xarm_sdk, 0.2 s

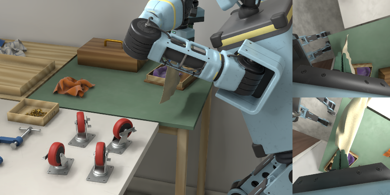R 351 -110 1111, 0 0 -100, 75 66 0, 2. L 336 61 1095, 1 0 -100, 91 -40 0, 2. Base. Camera -161 1634 1748, 33 -84 -44, -93 -37 1
right.set_servo_cartesian([351.2, -109.8, 1111.2, -179.8, 0.1, 131.2])
right.set_gripper_position(16)
left.set_servo_cartesian([336.3, 61.4, 1094.7, 179.8, -0.4, 66.1])
left.set_gripper_position(16)
base.move(0.0, 0.0, 0.0)

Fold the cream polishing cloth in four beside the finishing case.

right.set_servo_cartesian([353.2, -109.6, 1108.7, -179.8, 0.1, 131.2])
right.set_gripper_position(2)
left.set_servo_cartesian([338.3, 61.7, 1092.2, 179.8, -0.4, 66.1])
left.set_gripper_position(0)
